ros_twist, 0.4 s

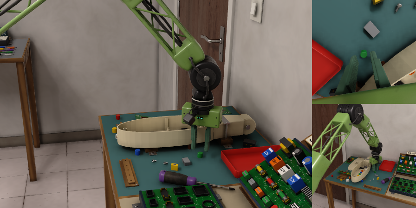R 934 -148 826, -1 0 -100, -87 49 1, 29. Base. Camera 583 -1249 1414, 18 92 -36, 98 -19 0

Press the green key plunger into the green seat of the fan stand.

twist: {linear: {x: 0.003, y: 0.002, z: -0.036}, angular: {x: 0.00, y: -0.02, z: 0.00}}
gripper: {position: 0.029}
cmd_vel: {linear: {x: 0.000, y: 0.000}, angular: {z: 0.000}}
